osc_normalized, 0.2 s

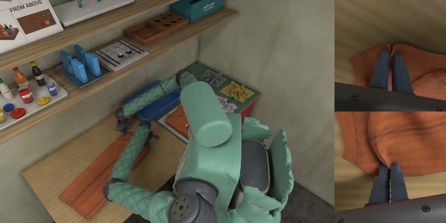R 657 -527 16, 1 0 -100, 35 94 0, 4. L 459 -448 17, 0 -1 -100, 34 94 -1, 7. Base. Camera 94 573 1440, 15 -69 -71, -98 -21 0

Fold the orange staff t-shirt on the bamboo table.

[0.000, 0.000, 0.000, 0.000, 0.000, 0.000, 1.00, 0.006, 0.008, 0.000, 0.008, 0.010, 0.001, 0.92, 0.000, 0.000, 0.000]
